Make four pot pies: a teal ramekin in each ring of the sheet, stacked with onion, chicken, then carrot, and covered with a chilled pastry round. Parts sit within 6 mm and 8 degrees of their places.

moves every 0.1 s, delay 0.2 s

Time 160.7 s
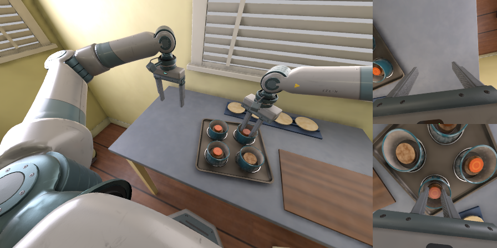C547 R569612342500600500441500581045e625522282 L479593373501600500410501544103e398542352

hold
hold
R500488499
R501475499
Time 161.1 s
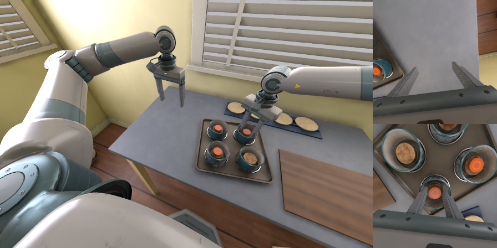C547 R569612342500600501441500581045e625522281 L479593373501600500410501544103e398542352

R502459497
R506450492e502474487
R515448482e510472477
R526455471499500500503e520477467
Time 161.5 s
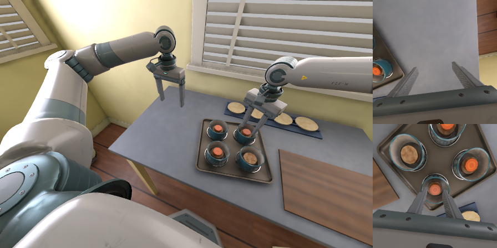C547 R569601341500600501442500581045e626516279 L479593373501600500410501544103e398542352

R536474460e531489458
R543492452e537501453
R545505449e539507449
R546510448e538511446
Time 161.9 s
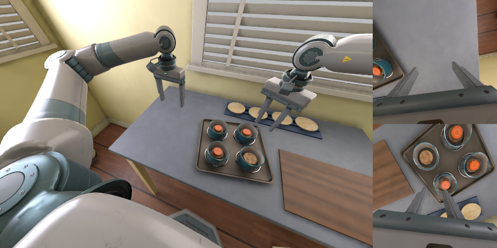C547 R580590330500600500442500581048e635511265 L479593373501600500410501544103e398542353

R545511448500500500500e535512444
R545512449e532515442
R546512449e529517441
R546512449e526519439
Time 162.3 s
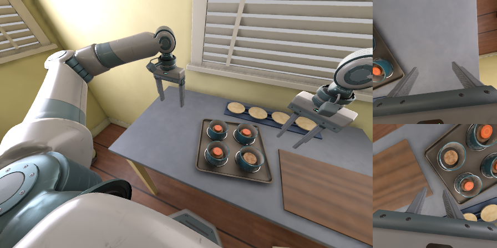C547 R596594313500600501441499581048e648514245 L479593373501600500410501544103e398542353

R546511449e522520438
R545512448e518520436
R545512449
R545511449
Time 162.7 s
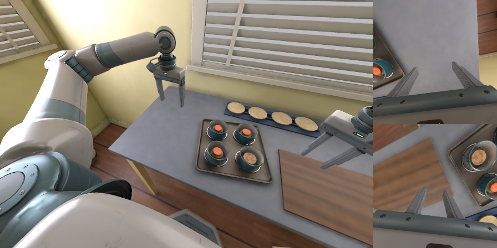C547 R612598296500600501442499581048e657521223 L479593373501600500410501544103e398542353

R545512449
R545512449
R545512449
R545511449
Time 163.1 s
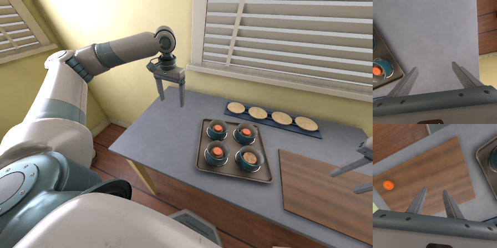C547 R626602281500600501441499581048e660528205 L479593374501600500410501544103e398542353

R545511449
R544512450
R540512455
R534512461
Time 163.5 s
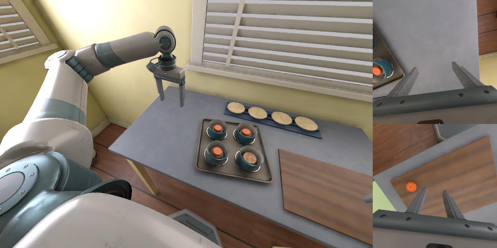C547 R644606262499600501441499581048e658542177 L479593374501600500410500544103e398542353

R525510472
R516509481
R508505490
hold
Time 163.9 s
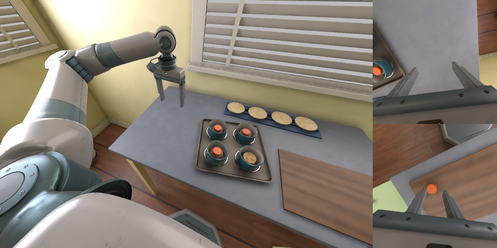C547 R654611251499600501442499581048e654548166 L479593374500600500410500544103e398542353

hold
hold
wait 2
R498499500
R498499501
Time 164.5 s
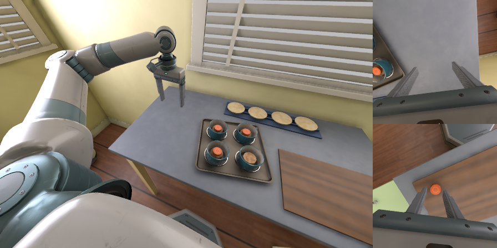C547 R655611250500600500442500581048e654548165 L479593374500600500410500544103e398542353

R498499501
hold
hold
R499508499
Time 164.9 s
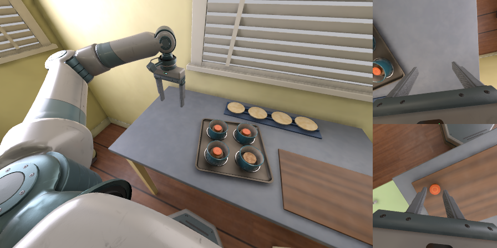C547 R655611250500600500442500581048e654548165 L479593374500600500410500544103e398542353

R499516499
R499519499
R499516499
R499510500
R499505500
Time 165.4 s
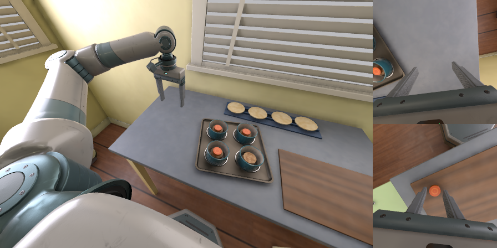C547 R655616250500600500442500581048e654549165 L479593374500600500410500544103e398542353

R499502500
hold
hold
hold
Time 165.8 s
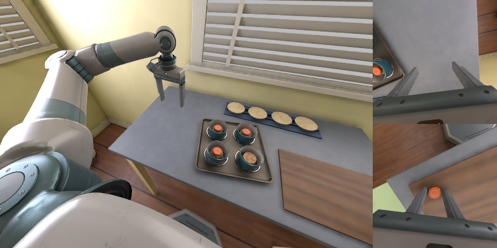C547 R655619250500600500442500581048e654549165 L479593374500600500410500544103e398542353

R499499499500500500485
hold
hold
hold
R499492500
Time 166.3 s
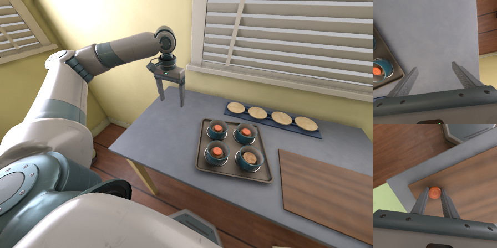C547 R655619250500600500442500581036e654549165 L479593374500600500410500544103e398542353

R499481500
R497466501
R493453503
R483449510
R469453520e509478528
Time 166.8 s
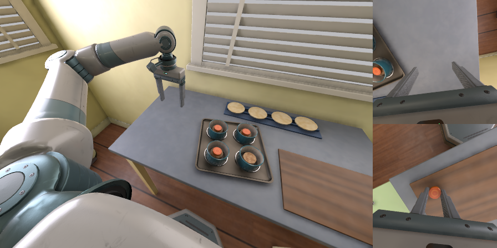C547 R654612251500600501442499581036e654548165 L479593374500600500410500544103e398542353

R456467528e511472538
R446483534
R442495536
R440501538
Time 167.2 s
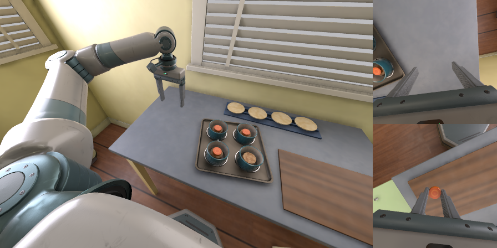C547 R644598258500600500441500581036e658540176 L479593374500600500410500544103e398542353

R439504538e507470563
R439504539e503470569
R438504539e499471573
R438504539e495474575
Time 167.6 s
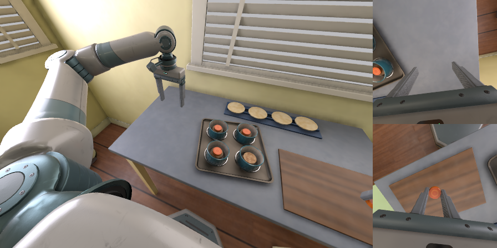C547 R624598271501600500442501581036e660529197 L479593374500600500410500544103e398542353

R439504539e490477577
R439504539e484479579
R439504539e479482580
R438504540e475486579
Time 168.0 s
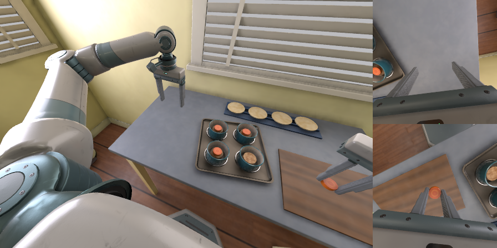C547 R603599284501600500442501581036e657520223 L479593374500600500410500544103e398542353

R438504539e470488577
R439504539e464491575
R442505537e464493567
R449505533
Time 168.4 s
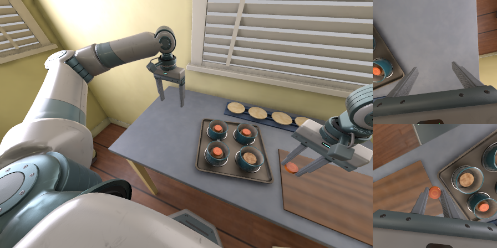C547 R585600295501600500442501581036e649515244 L479593373500600500410500544103e398542353

R459506525
R472507517
R484506510
R493503504
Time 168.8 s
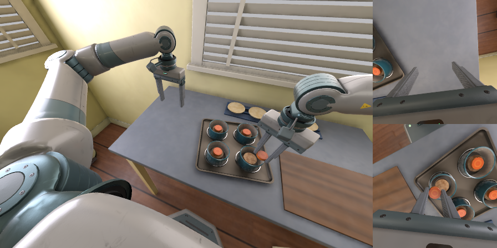C547 R566602307501600500442501581036e635513267 L479593373500600500410500544103e398542352

hold
hold
hold
hold
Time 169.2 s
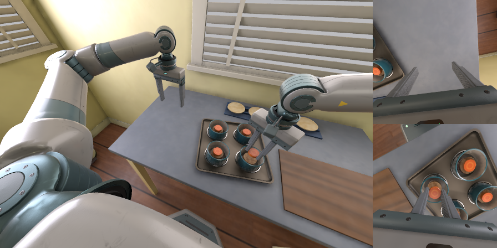C547 R563604310500600500442500581036e634514269 L479593373501600500410501544103e398542353

hold
R502500498
hold
hold
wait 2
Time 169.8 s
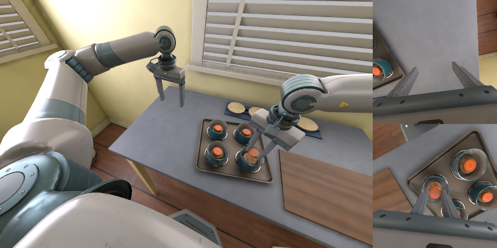C547 R563604309500600500442500581036e634514269 L479593373501600500410501544103e398542353

R500509498
R500518498
R500521498
R500517499
R500511499
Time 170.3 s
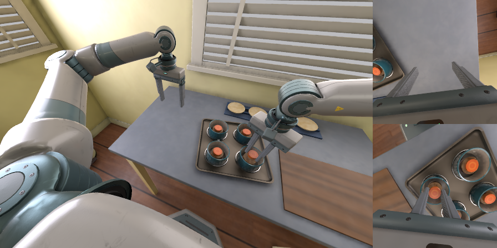C547 R563609309500600500442500581036e635517270 L479593373501600500410501544103e398542353

R500506499
hold
R500501498500500500510
hold
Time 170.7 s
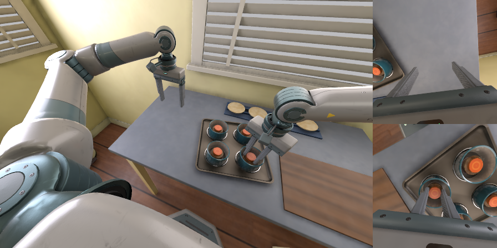C547 R563612309500600500442500581036e635520271 L479593373501600500410501544103e398542353

hold
R500499499
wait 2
R500489499e498490498
R500477499e498484495
R501462502500502500500e498477491
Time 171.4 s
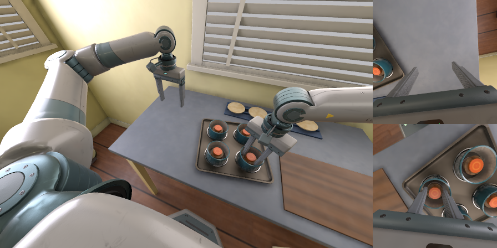C547 R563612309500600500442500581046e634519271 L479593373501600500410501544103e398542353

R501453506500504500500e498476490
R503453520500506500500e493478496
R504460535500508500540e488483505
R506478549500509500540e484495516
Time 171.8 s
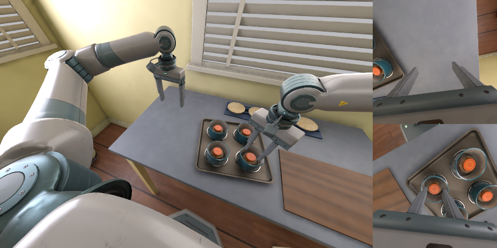C547 R563601310500600500443500582046e634513268 L479593373501600500410500544103e398542353

R507494557500509500540e482505524
R508506560500509500531e480513529
R508510561501509500500e478515531
R508512561501509500500
